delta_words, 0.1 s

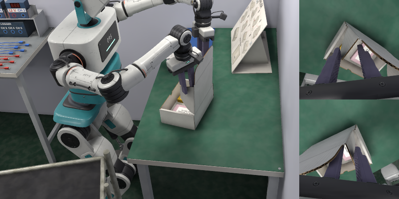R 45 914 1217, 6 99 11, -87 10 -48, 25. L 121 914 1399, -5 99 -12, 27 -10 -96, 40. Base. Camera 1118, -7 61 79, 99 12 0

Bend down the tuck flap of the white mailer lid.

R left 7 up 34 near 3 ccw 8 tipright 1 open 11 L right 1 up 32 away 10 tipnear 1 cw 7 tipright 1 open 21 B500500500
